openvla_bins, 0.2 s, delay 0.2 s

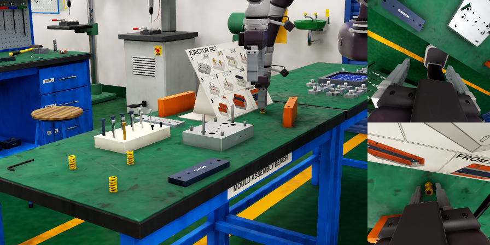R 313 -72 2107, 2 97 25, 27 -24 93, 36. L 199 -134 1462, 2 97 24, 29 -24 93, 94. Base. Camera 487, -2 -97 -25

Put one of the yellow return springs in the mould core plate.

128 124 127 128 128 128 0 128 128 128 128 128 128 255 128 128 128
